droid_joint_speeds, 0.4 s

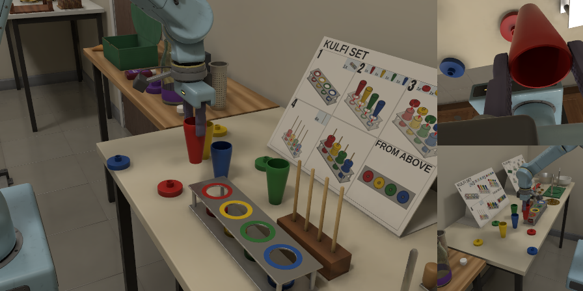R joints 14 17 15 114 -21 58 -10, 483 -11 153, 1 0 -100, -2 -100 0, 45. Torso joints 455. Camera 155 -761 496, 42 80 -44, 89 -46 1

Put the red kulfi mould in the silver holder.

[0.35, 0.04, -0.12, -0.08, 0.03, 0.03, -0.51, 0.43, 0.000]
